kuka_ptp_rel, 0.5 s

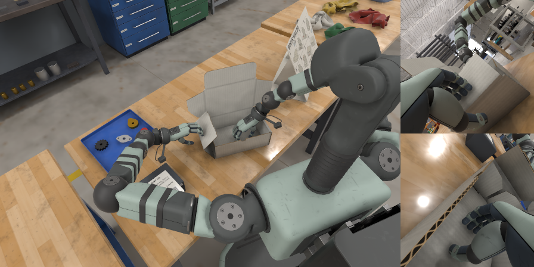R joints 124 25 38 111 8 -16 -85, 441 -39 15, 1 0 -100, 11 99 0, 39, tips 12 15 104, 18 66 105, 3 67 105, -11 68 102. L joints 104 62 51 94 -11 -59 -101, 464 168 86, -1 -66 -75, 2 75 -66, 44, tips 13 -11 104, 18 -68 105, 3 -68 105, -11 -68 102. Torso joints 616. Base. Camera -116 311 814, 62 -17 -76, -34 -94 -7

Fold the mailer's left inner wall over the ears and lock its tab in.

R: PTP_REL {A1 -0.24, A2 -0.10, A3 -0.03, A4 -0.09, A5 -0.07, A6 0.15, A7 -0.08}
R: GRIP(41.7)
L: PTP_REL {A1 -3.86, A2 -3.99, A3 4.88, A4 5.17, A5 1.48, A6 9.38, A7 -0.46}
L: GRIP(44.0)
SET_torso({t1 1.5})
